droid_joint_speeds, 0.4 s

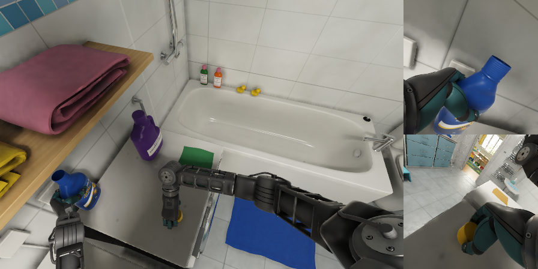R joints 29 18 -48 72 70 -89 -102, 420 -80 56, 0 0 -100, -70 72 0, 44, tips 15 18 124, 21 77 125, 4 77 125, -12 71 122. L joints 23 8 -19 65 -17 -21 107, 736 170 166, 65 -59 -47, -67 -74 0, 59, tips 12 -15 124, 21 -88 126, 3 -90 125, -13 -89 121. Torso joints 566. Base. Camera 216 -48 871, 45 -39 -81, -65 -76 0

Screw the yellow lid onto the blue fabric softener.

[0.23, 0.05, -0.04, 0.36, 0.15, -0.53, -0.02, 0.70, 0.000, 0.000, 0.000, 0.000, 0.000, 0.000, 0.000, 0.000, 0.000, 0.000, 0.000, 0.000, -0.22, 0.34, -0.37, 0.65, 0.47, -0.18, -0.15, 0.54, 0.000, 0.000, 0.000, 0.000, 0.000, 0.000, 0.000, 0.000, 0.000, 0.001, 0.004, 0.000, 0.002, 0.000, 0.000, 0.000]
